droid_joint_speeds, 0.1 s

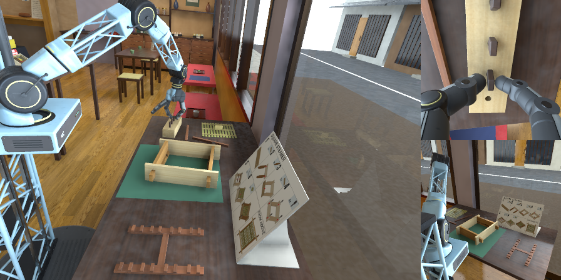R joints -26 54 25 85 -22 48 -106, 617 512 86, -6 3 -100, -95 30 7, 12, tips 0 -19 176, 30 124 157, 0 16 178, -30 125 157. Torso joints 544. Camera 479 -937 663, 23 86 -45, 97 -21 9

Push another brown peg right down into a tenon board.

[0.00, 0.00, 0.00, 0.00, 0.00, 0.00, 0.00, 0.98, 0.000, 0.018, 0.000, 0.000, 0.000, 0.000, 0.000, -0.014, 0.000, 0.000, 0.000, 0.000, 0.000]
